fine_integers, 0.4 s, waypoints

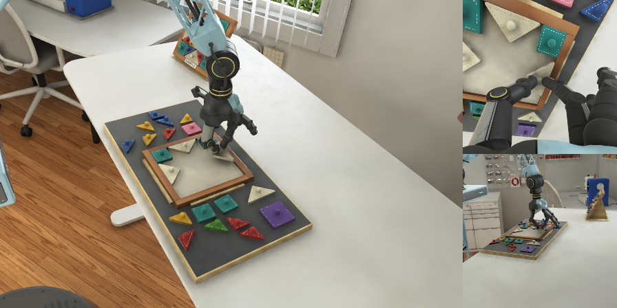R 696 18 82, 7 1 -100, 96 28 7, 7, tips 0 -17 176, 30 111 167, 0 14 178, -30 111 167. Base. Camera 229 -751 822, 42 63 -65, 87 -49 8
69612,1846,8248,18548,24795,785,724,0,-1693,17608,3034,11144,16711,0,1361,17840,-3034,11145,16710,0,0,0

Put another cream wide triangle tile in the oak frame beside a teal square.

69832,1919,8084,18550,24813,832,0,0,-1349,17513,3034,11173,16680,0,814,17653,-3034,11174,16680,-7,0,0
